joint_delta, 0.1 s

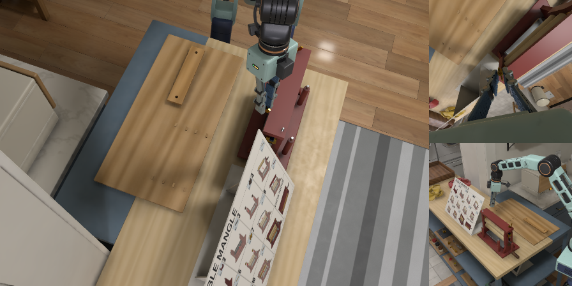R joints 3 36 0 74 5 59 -50, 660 -7 257, 18 7 -98, -70 71 -8, 15. Torso joints 437. Base. Camera 1169 -136 1108, -42 2 -91, -8 100 5

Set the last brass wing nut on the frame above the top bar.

R508548528386501597436492 B500500500
